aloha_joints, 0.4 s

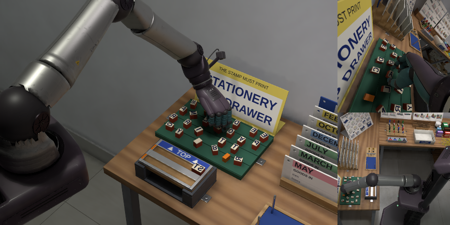R joints -21 76 -17 65 155 -53 -58, 632 7 32, 0 0 -100, 2 -100 0, 18, tips 15 23 124, 16 70 126, 6 43 74, -10 40 66, -22 39 60. Torso joints 817. Base. Camera -167 -778 1087, 46 59 -67, 77 -63 -3
[-0.374, 1.329, -0.289, 1.127, 2.704, -0.924, -1.004, 0.19, 0.015, 0.023, 0.124, 0.016, 0.070, 0.126, 0.006, 0.043, 0.074, -0.010, 0.040, 0.066, -0.022, 0.039, 0.060, 0.817, 0.000, 0.000, 0.000]

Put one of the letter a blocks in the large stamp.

[-0.364, 1.346, -0.272, 1.113, 2.684, -0.923, -0.989, 0.19, 0.015, 0.024, 0.124, 0.015, 0.071, 0.126, 0.006, 0.043, 0.074, -0.010, 0.040, 0.066, -0.021, 0.039, 0.059, 0.817, 0.000, 0.000, 0.000]
